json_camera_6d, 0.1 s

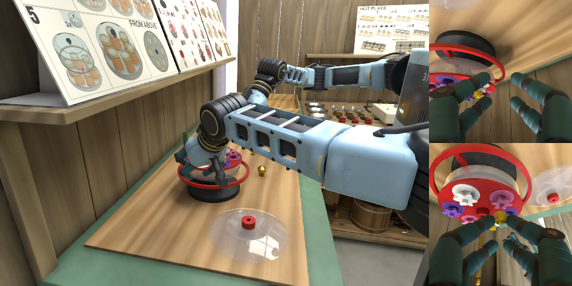R 62 -27 748, -49 86 -14, 65 26 -72, 12, tips 18 -14 131, 19 15 131, -19 11 130, -19 -11 130. L -44 58 631, -29 47 83, -90 17 -40, 24, tips 18 20 131, 19 -20 131, -19 -20 131, -19 21 131. Base. Camera 427, -1 -93 -36
{"right": {"position": [0.062, -0.027, 0.748], "rotation": [0.579, 0.442, 0.685, 0.649, 0.258, -0.716], "gripper": 0.012, "thumb": [0.018, -0.014, 0.131], "index": [0.019, 0.015, 0.131], "middle": [-0.019, 0.011, 0.130], "ring": [-0.019, -0.011, 0.130]}, "left": {"position": [-0.044, 0.058, 0.631], "rotation": [0.327, 0.867, -0.377, -0.901, 0.165, -0.401], "gripper": 0.024, "thumb": [0.018, 0.020, 0.131], "index": [0.019, -0.020, 0.131], "middle": [-0.019, -0.020, 0.131], "ring": [-0.019, 0.021, 0.131]}, "base": [0.000, 0.000, 0.000]}

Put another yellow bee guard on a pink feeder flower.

{"right": {"position": [0.045, -0.007, 0.737], "rotation": [0.574, 0.447, 0.686, 0.648, 0.263, -0.714], "gripper": 0.000, "thumb": [0.018, -0.010, 0.130], "index": [0.019, 0.009, 0.129], "middle": [-0.019, 0.008, 0.129], "ring": [-0.019, -0.007, 0.129]}, "left": {"position": [-0.044, 0.058, 0.631], "rotation": [0.326, 0.867, -0.377, -0.901, 0.164, -0.401], "gripper": 0.024, "thumb": [0.018, 0.020, 0.131], "index": [0.019, -0.020, 0.131], "middle": [-0.019, -0.020, 0.131], "ring": [-0.019, 0.021, 0.131]}, "base": [0.000, 0.000, 0.000]}
